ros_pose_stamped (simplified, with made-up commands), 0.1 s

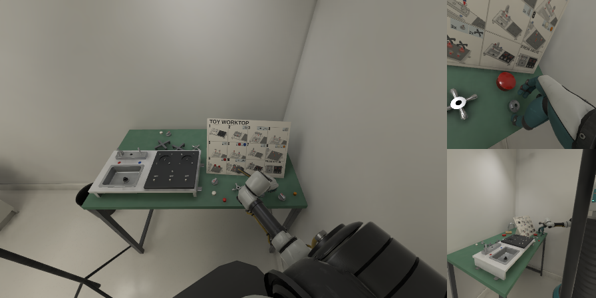R 366 -438 840, 0 0 -100, 30 -95 0, 47, tips 15 16 125, 24 77 125, 6 78 125, -10 41 66, -22 39 59. Base. Head -30 44. Camera 61 -46 1568, 62 -36 -70, -50 -87 0
pose: {position: {x: 0.3663, y: -0.4382, z: 0.8396}, orientation: {x: -0.988, y: -0.154, z: -0.002, w: 0.000}}
gripper: {position: 0.0466}
thumb: {thumb_x: 0.0150, thumb_y: 0.0158, thumb_z: 0.1245}
index: {index_x: 0.0238, index_y: 0.0771, index_z: 0.1253}
middle: {middle_x: 0.0060, middle_y: 0.0777, middle_z: 0.1251}
ring: {ring_x: -0.0098, ring_y: 0.0405, ring_z: 0.0657}
little: {little_x: -0.0215, little_y: 0.0393, little_z: 0.0594}
base: {forward: 0.0000, left: 0.0000, turn_left: 0.000}
head: {pan: -0.525, tilt: 0.767}

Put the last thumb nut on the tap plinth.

pose: {position: {x: 0.3666, y: -0.4384, z: 0.8219}, orientation: {x: -0.988, y: -0.154, z: -0.003, w: -0.001}}
gripper: {position: 0.0370}
thumb: {thumb_x: 0.0155, thumb_y: 0.0286, thumb_z: 0.1225}
index: {index_x: 0.0233, index_y: 0.0710, index_z: 0.1248}
middle: {middle_x: 0.0061, middle_y: 0.0723, middle_z: 0.1241}
ring: {ring_x: -0.0098, ring_y: 0.0406, ring_z: 0.0646}
little: {little_x: -0.0214, little_y: 0.0386, little_z: 0.0587}
base: {forward: 0.0002, left: -0.0001, turn_left: 0.000}
head: {pan: -0.523, tilt: 0.767}
